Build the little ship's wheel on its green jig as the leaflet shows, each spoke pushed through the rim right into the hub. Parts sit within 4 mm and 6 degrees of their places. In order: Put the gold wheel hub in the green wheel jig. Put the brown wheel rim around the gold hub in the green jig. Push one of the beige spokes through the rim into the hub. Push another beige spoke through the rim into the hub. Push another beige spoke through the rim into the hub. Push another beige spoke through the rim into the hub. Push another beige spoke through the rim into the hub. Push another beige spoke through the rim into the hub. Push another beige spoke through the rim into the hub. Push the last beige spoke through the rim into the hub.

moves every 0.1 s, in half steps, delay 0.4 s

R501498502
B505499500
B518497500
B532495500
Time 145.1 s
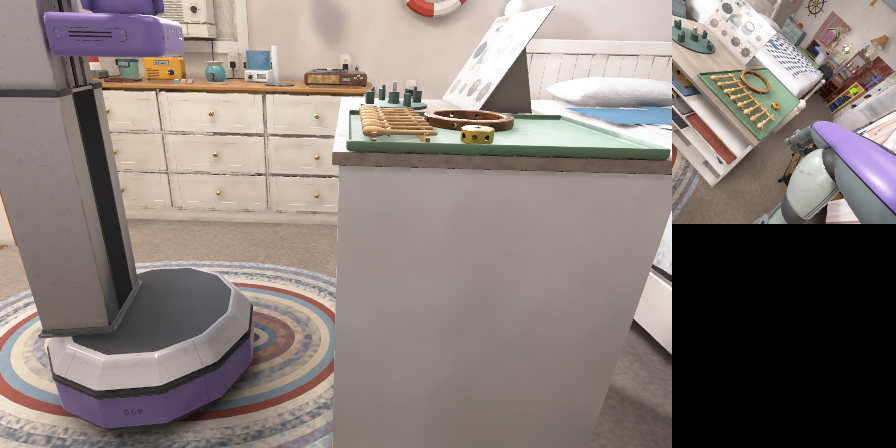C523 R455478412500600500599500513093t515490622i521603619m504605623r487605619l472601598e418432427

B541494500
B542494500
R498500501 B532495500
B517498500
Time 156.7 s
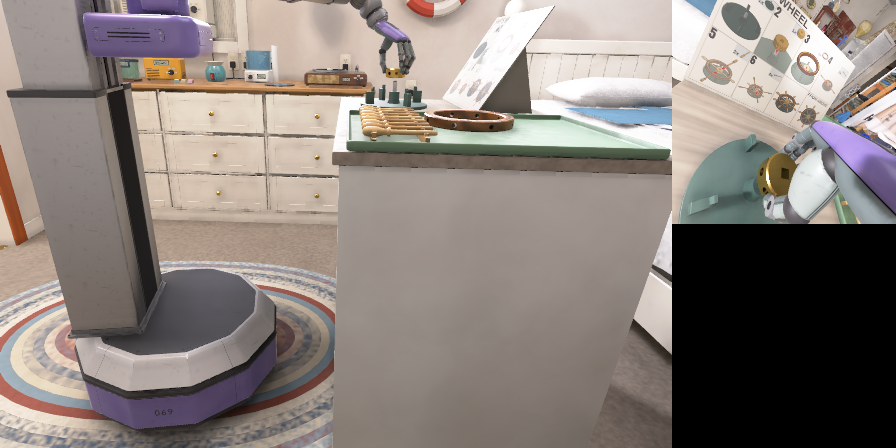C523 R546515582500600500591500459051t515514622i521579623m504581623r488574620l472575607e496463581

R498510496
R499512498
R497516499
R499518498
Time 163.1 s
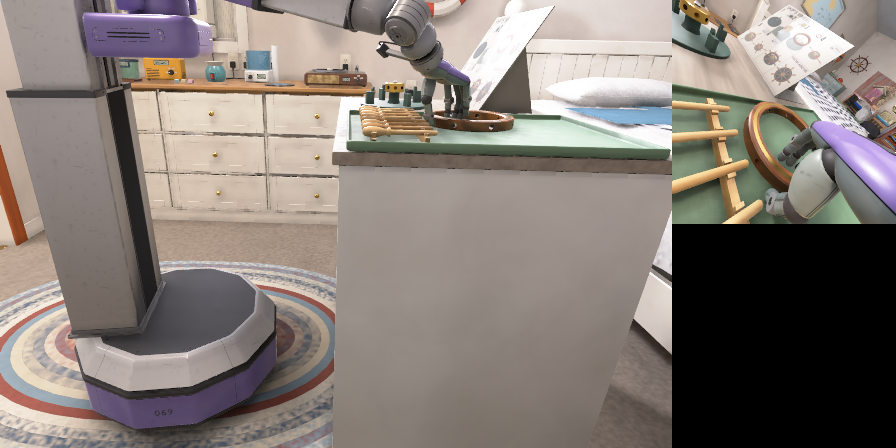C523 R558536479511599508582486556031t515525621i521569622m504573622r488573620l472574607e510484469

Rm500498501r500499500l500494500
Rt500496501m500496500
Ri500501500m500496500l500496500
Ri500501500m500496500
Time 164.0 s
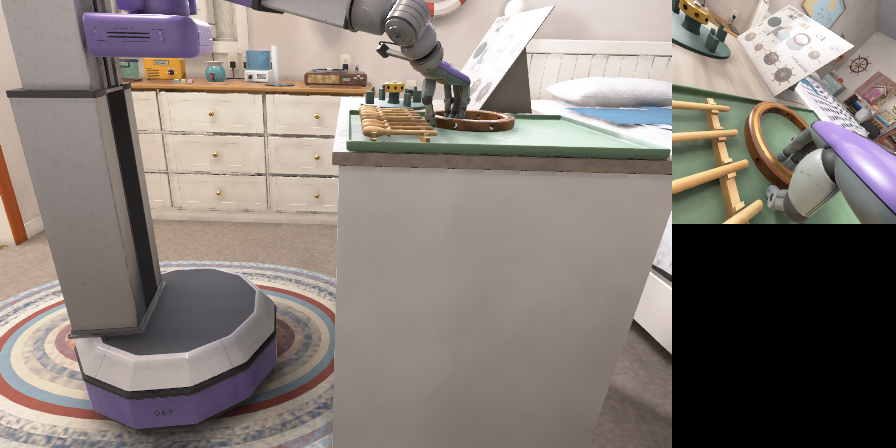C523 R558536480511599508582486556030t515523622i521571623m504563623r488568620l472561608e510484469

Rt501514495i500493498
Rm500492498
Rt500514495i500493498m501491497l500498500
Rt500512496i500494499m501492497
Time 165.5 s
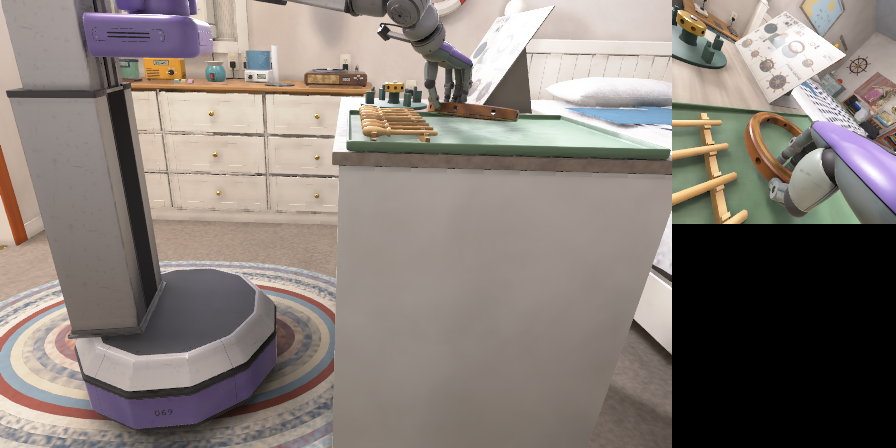C523 R558523480511599507582487556017t516532621i521566623m504562624r488566619l472561608e510471471

R469496621504476498500
R467498622504474498500
R469498621503474496500
R469498621503474496500
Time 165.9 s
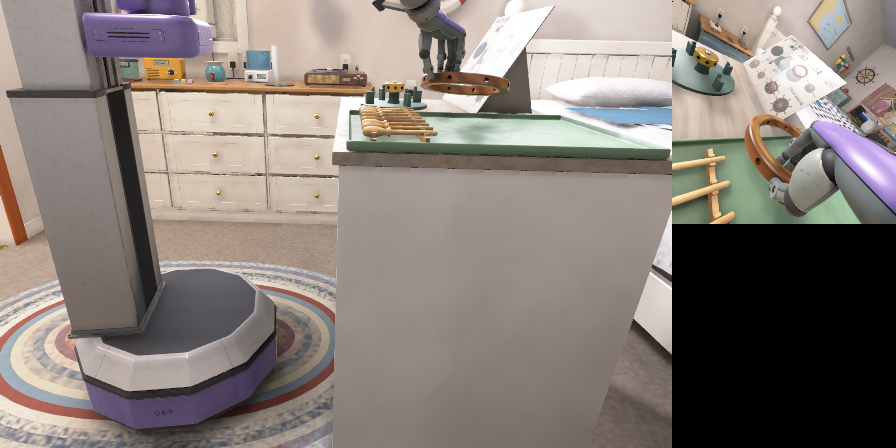C523 R554513496511599509575485565017t516532621i520565623m504562624r488565619l472560608e507465483

R469498621504474498500
R469498621504474498500
R471498620505474497500
R471498615505476497500t499517494m501489495
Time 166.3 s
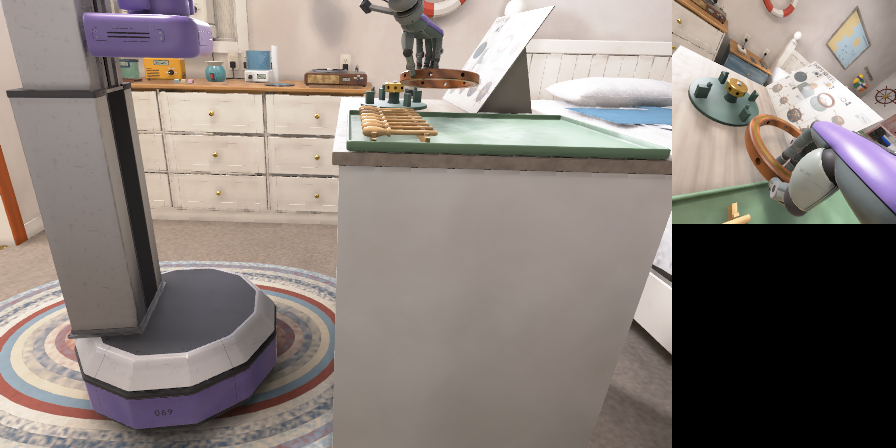C523 R548513521511599512562484577017t516532621i520565623m504562624r488565619l472560608e504466501

R471502611506476499500t496518493i501487497m500494497
R476508590504480500500t492519492m500499499
R483516560502484499500t490516493i500494498m501495498
R490512534t490511495i500499500m502487494l501501500
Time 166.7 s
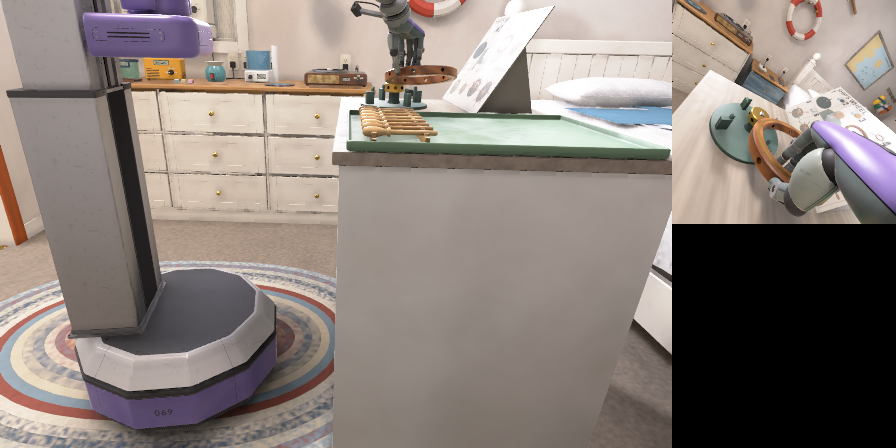C523 R542513545510598515547482586016t520531622i519567623m504558622r488564619l472560608e502466518

Ri500499500m501488495
R503506505m501490496
Rt504510496i500497499m500498500
Rt505508498m500498501
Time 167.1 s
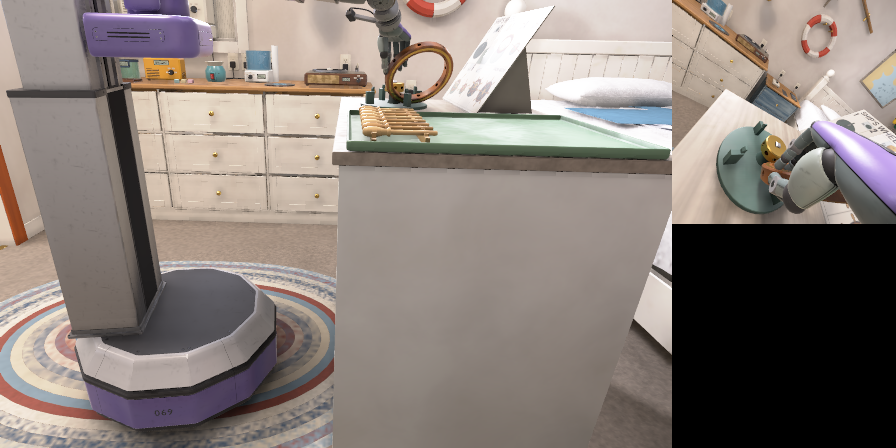C523 R537515561508598517536481591009t520535620i520556620m504561623r488564619l472560608e502468528

Rt502491506i500507502m499503503r500499501l499499500
Rt500493506i500505502m500499502r500498501l499497500
Rt500496504m500497501r500497501
Rt500503501i500499500r500495500l500497500
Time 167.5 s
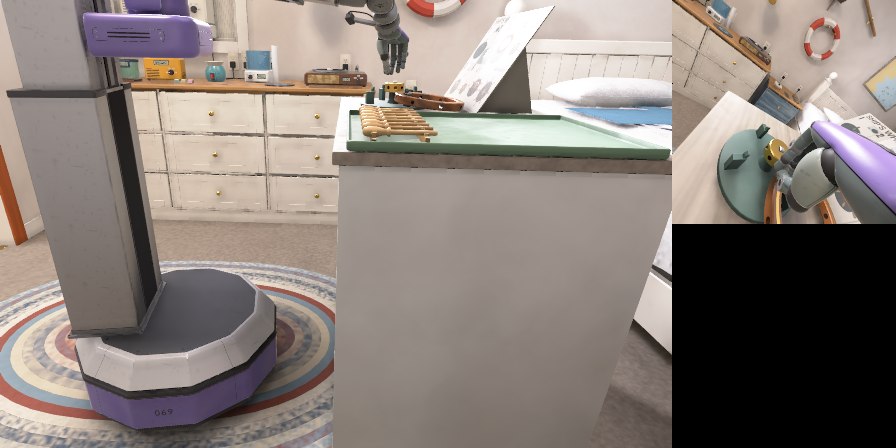C523 R537516563508598518535480592000t514546616i521555621m505554621r488564619l473561608e502469529

R504500494t500494500i500501500m500509500r499500500l500505500
R513500482t500489500i500505501m500509499r500505500l500509500
R530504462499498503500t500486500i500508501m500513500r500508500l501508500
R552508438500498504500t500487500i500511500m500512500r500509500l500511500
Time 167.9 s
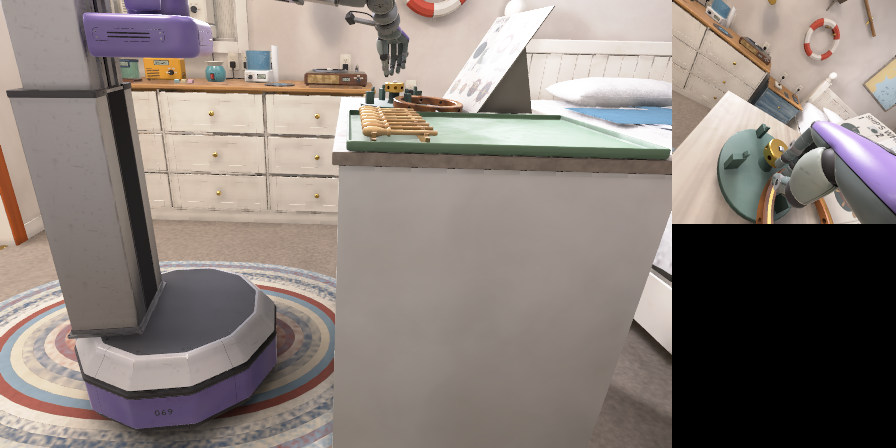C523 R537516563508598518535480591001t515540622i521561622m504552623r488561620l472558608e502469528

R569512418501496506500t500490500i500509500m500513500r500510500l500510500
R577512408501496506500i500507500m500508500r500507500l500508500
R570520413499496507500i500504499
R558536428i500502499
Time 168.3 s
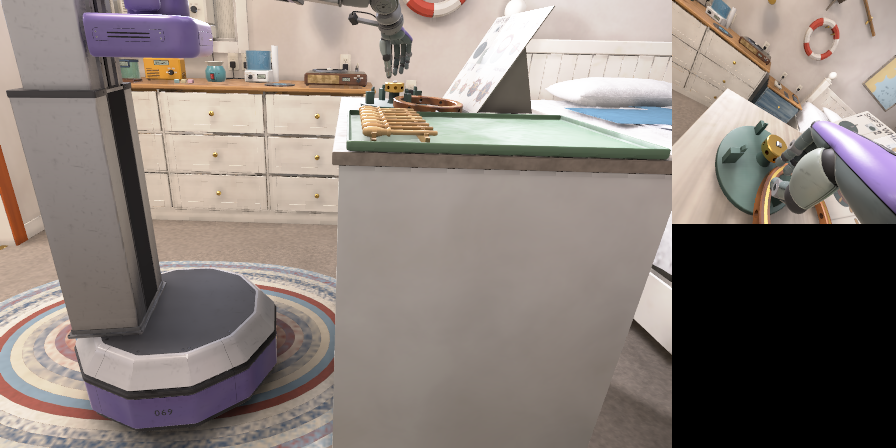C523 R542517558507598518535481592021t515529622i521566623m504564623r487566620l473567608e509470523

R537546454499498503500
R518542478i500499499
R504528491
R499512498
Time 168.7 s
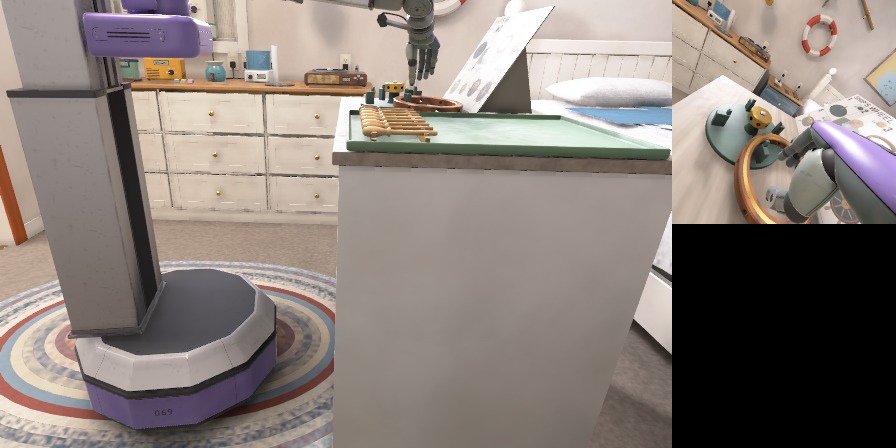C523 R556521540502598519533482593038t515522622i521575624m504574623r487575620l473576607e527474508

hold
hold
hold
hold
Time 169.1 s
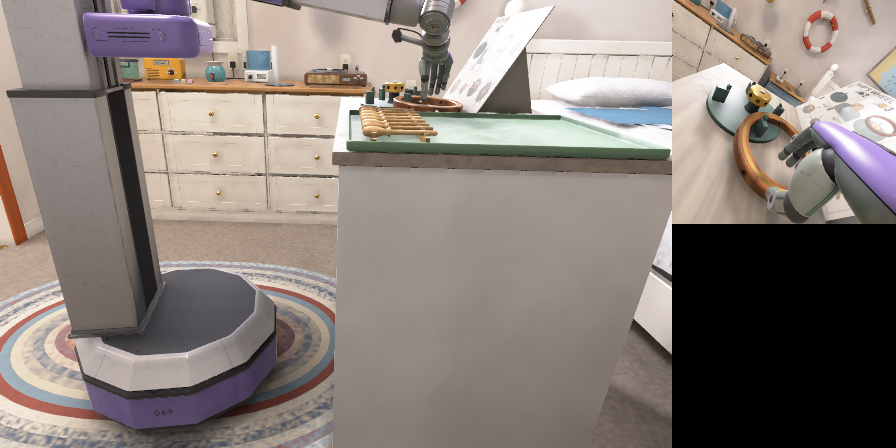C523 R560529536501598519533482593038t515521622i521574623m504574623r487575620l473576607e530480505

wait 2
R497504499
R496512500
R496526502
R496534502
R496530502
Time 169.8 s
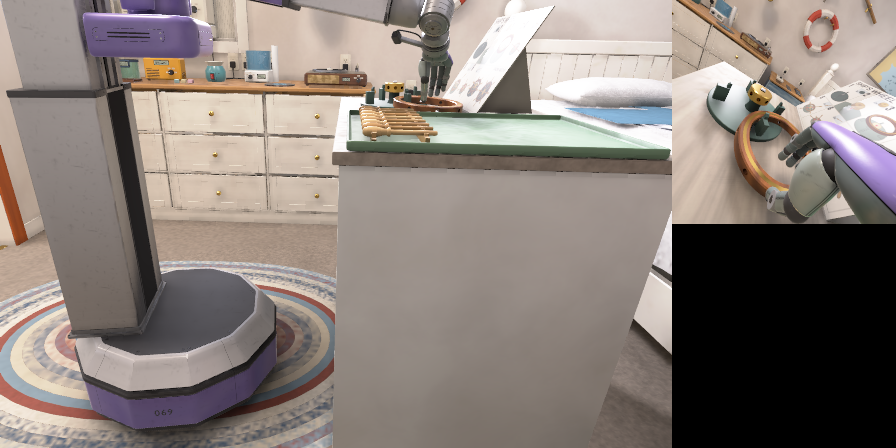C523 R560529536501598518533483593038t515521622i521574623m504574623r487575620l473576607e530480505

R497518499
R497508499
hold
hold
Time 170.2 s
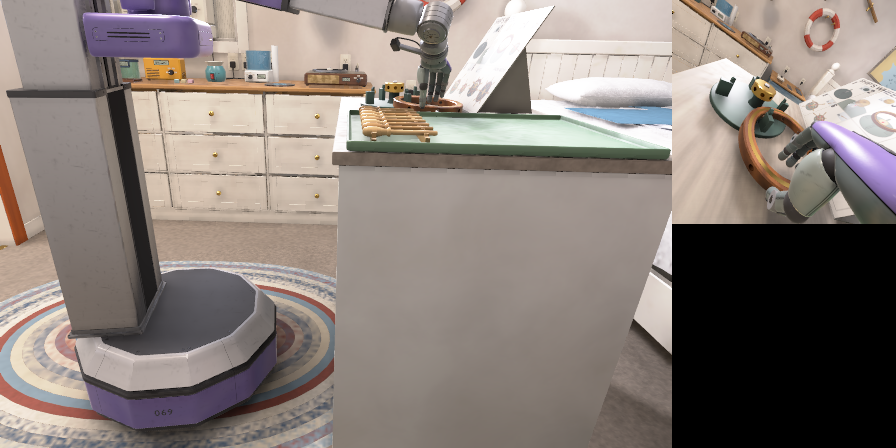C523 R560534536501598518533483593038t515521622i521574623m504574623r487575620l473576607e530485505

hold
Rt500504500i500497500m500497500r500496500l500496500
Rt500505500i500496500m500495500r500494500l500495500
Rt500505500m500495500l500495500
Rt500504500i500496500m500495500r500494500l500494500
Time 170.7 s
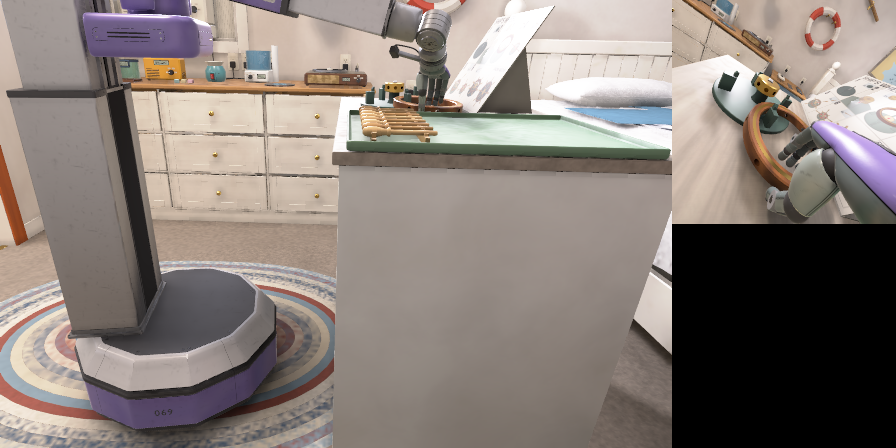C523 R560536536501598518533483593038t515521622i521574623m504574623r487575620l473576607e530486505

Rt500504500i500496500m500495500r500494500l500493500
Rt500504500i500496500m500495500r500494500
Rt500504500i500496500m500495500r500499500l500495500
Rt500499500i500496500m500495500
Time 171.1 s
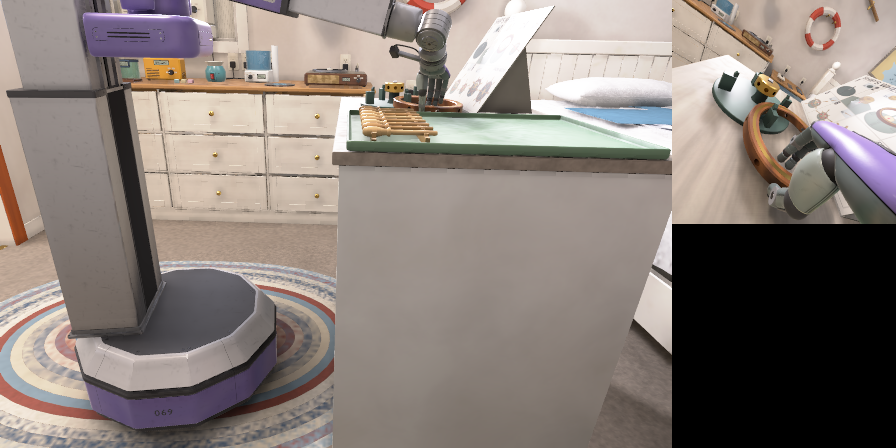C523 R560536536501598518533483593027t515527622i521570623m504568623r487568620l473570608e530486505

Ri500496500m500495500l500496500
Ri500495500m500500499
Ri500495499m500501499l499497500
Rt500502499i501500500m500499499r500498499l499497500
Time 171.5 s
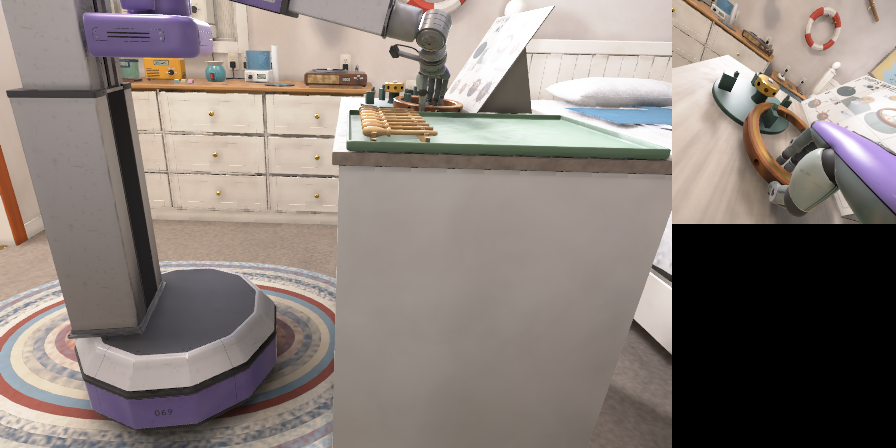C523 R560536536501598518533483593020t515528623i521565623m504563623r487566620l473563608e530486505

Rt501511497i500497499m500496499r500497499
Rt502518494i500493498m500494498l500499500
Rt502520494i499491498m500493499
Rt502520493i499490498m500493498r501497499
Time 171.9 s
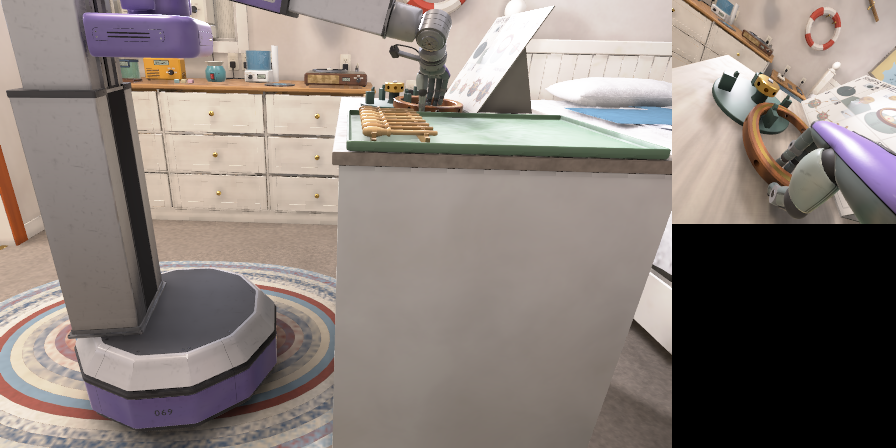C523 R560536536501598518533483593020t515527622i521562623m504562623r487565620l472559608e530486505

Rt502521492i499489497
hold
Rm501493497
hold
R499492498
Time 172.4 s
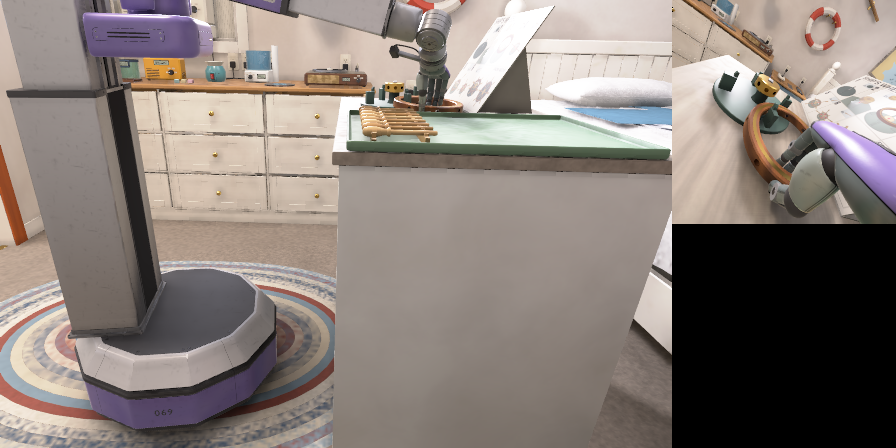C523 R560536536501598518532483593016t515529622i520561622m504561623r488565619l472558608e530486505

R498478496
R497456495
R498430496t501513496i500492498m500494497r500498500
R499414498
R497406499500500500500t500514496i500491498m500493497
R495418503t500516494i500489497m500492497r500497499
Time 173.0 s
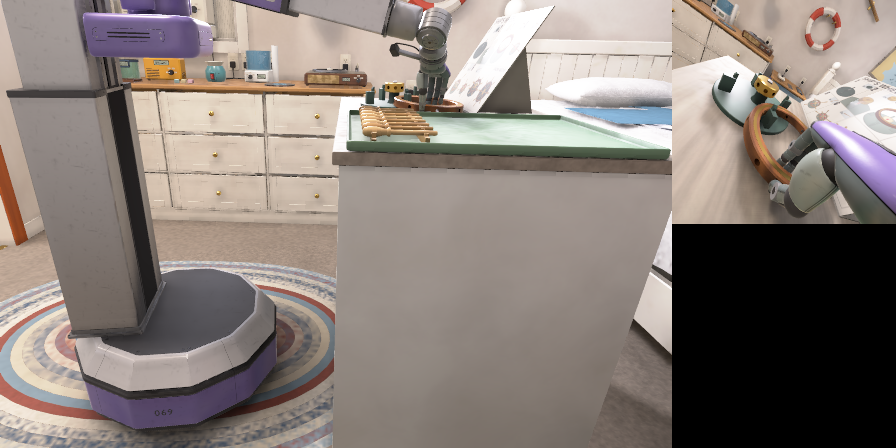C523 R560534536501598518532483593016t515530621i520562623m504561623r488565619l472558608e529483505

R489440510t500519494i500488497
R479464524501502497500t501520493i500488497
R462486544503502496500
R445500564502502495500m501492497
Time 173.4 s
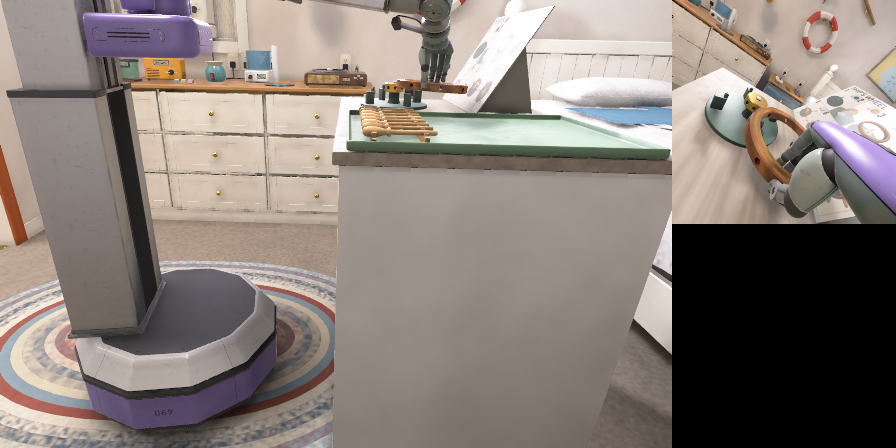C523 R559517536501599517533484593017t516530622i520562623m504561623r488564620l472558608e529468505

R434506578502502495500
R430506580502504495500
R433510576502504495500
R444514562502502495500
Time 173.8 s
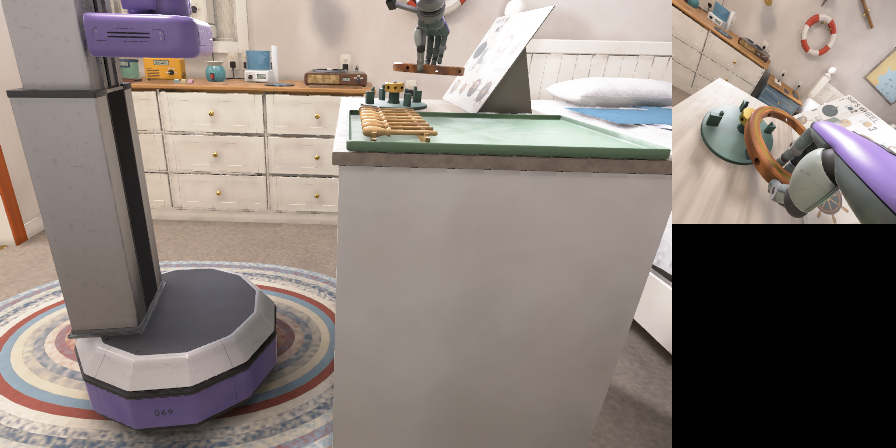C523 R554511542502598518533483593016t516530622i521561623m504561623r488564619l472558608e520465513

R463518541503502496500
R480514523
R491506509502500499500t500520493m500492496
hold
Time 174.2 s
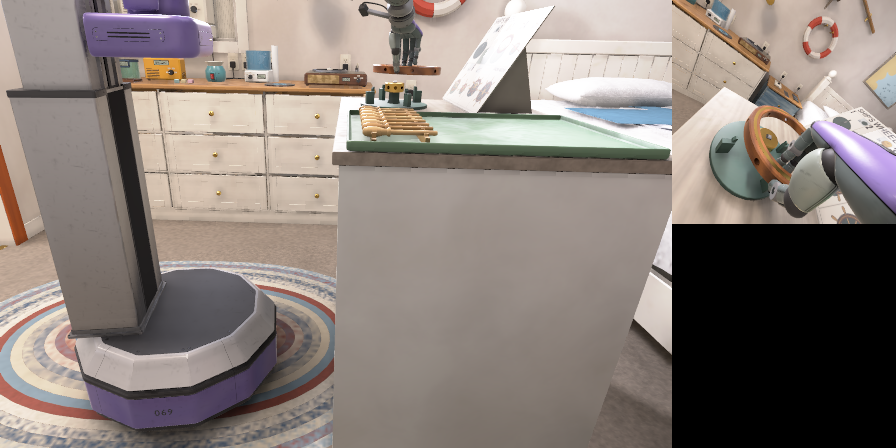C523 R541513558506598517535482592016t516530622i521561623m504561623r488564619l472558608e505467526

hold
hold
hold
hold
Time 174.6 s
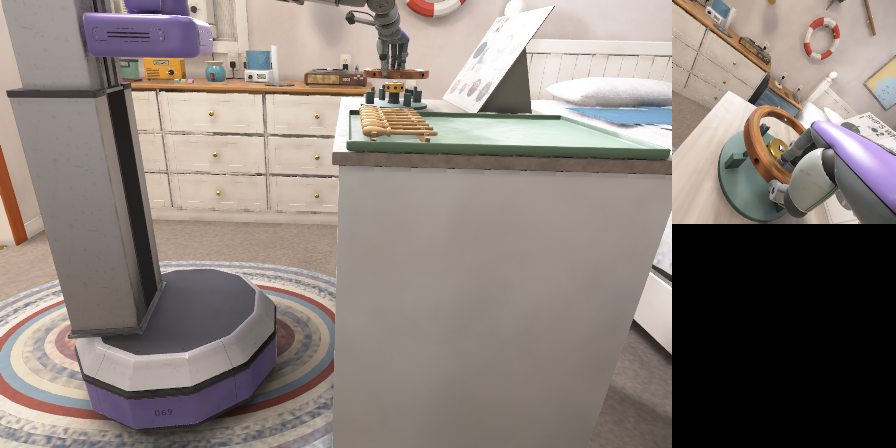C523 R537516563508598518535481592016t516530622i521561622m504561623r488564619l472558608e502469528

hold
R496502497503502501500
R496508496
R497522495501502502500
R499534498
R499532498
